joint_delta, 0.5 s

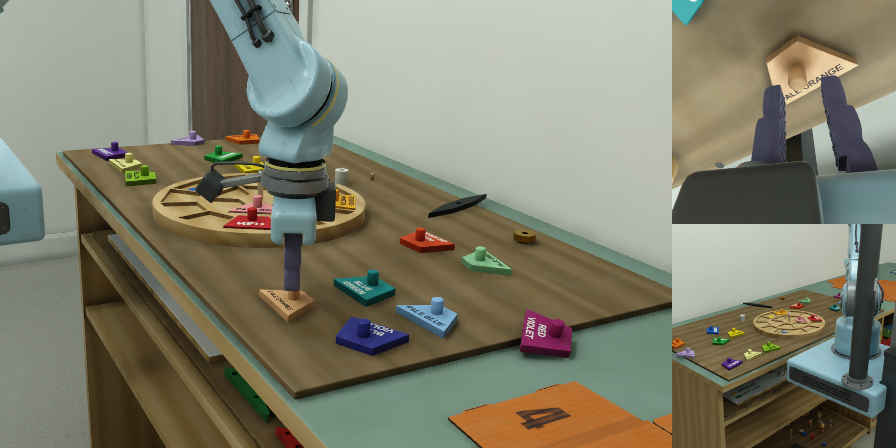R joints 55 49 -1 95 -9 42 -40, 372 -456 809, 0 1 -100, -47 -89 0, 25. Torso joints 495. Base. Camera -7 -1178 1126, 49 82 -31, 86 -50 4

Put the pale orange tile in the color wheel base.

R500519500491503488503475
